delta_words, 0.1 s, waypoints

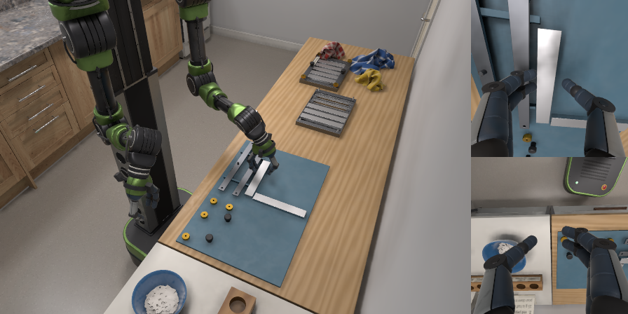R -277 869 670, 0 100 0, 38 0 93, 39, tips 0 -28 145, 12 27 147, -12 27 147. L 105 1002 973, 0 100 0, 91 0 -41, 39, tips 0 29 145, 12 -28 146, -12 -27 147. Base. Camera 1904, 0 69 72, 100 0 0

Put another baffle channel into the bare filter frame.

R right 1 away 1 tipaway 0t500500500i500499500m500500500 L right 4 down 8 near 2 tipaway 0 close 1t500498500i500501500m500500500 B500499500
